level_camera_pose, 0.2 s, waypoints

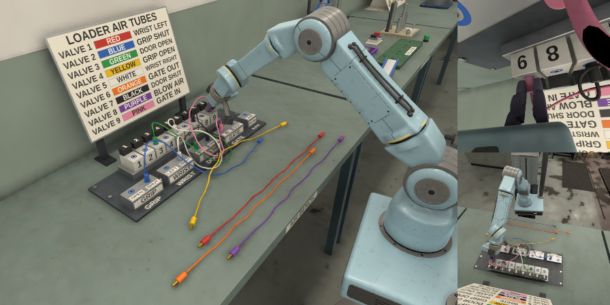R -85 538 1053, -43 77 48, -74 0 -67, 11. Base. Camera 1472, -2 57 82, 100 3 0
R479634513457577548426500433011 B500500500

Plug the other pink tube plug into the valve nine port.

R479636513457577547426500433000
